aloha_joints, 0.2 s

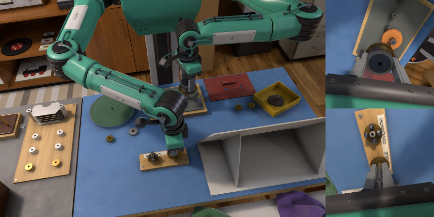R joints 87 14 -92 69 88 -87 -36, 695 -41 56, -1 -1 -100, -100 -2 1, 11. L joints 88 27 -86 118 89 -94 16, 458 47 108, 0 0 -100, -96 -27 0, 52. Torso joints 589. Base. Camera 1145 -76 784, -65 2 -76, 12 99 -7
[1.533, 0.478, -1.503, 2.053, 1.562, -1.632, 0.275, 0.47, 1.523, 0.250, -1.603, 1.206, 1.539, -1.522, -0.632, 0.10, 0.589, 0.000, 0.000, 0.000]

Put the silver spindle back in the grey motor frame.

[1.505, 0.479, -1.524, 2.054, 1.522, -1.613, 0.274, 0.38, 1.522, 0.250, -1.601, 1.205, 1.542, -1.521, -0.633, 0.00, 0.589, 0.000, 0.000, 0.000]
